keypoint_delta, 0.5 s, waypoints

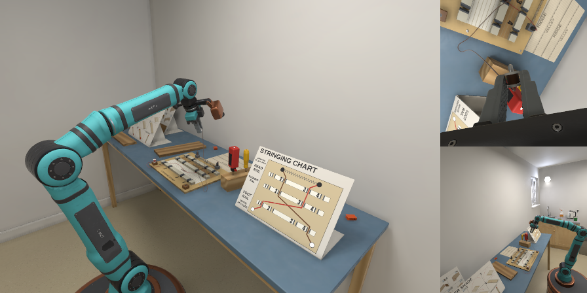R -93 343 1128, 25 90 35, 15 -40 91, 17. Base. Camera 662, 1 36 93, 100 -2 0

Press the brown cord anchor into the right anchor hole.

R485375625544459560527467526 B500500500
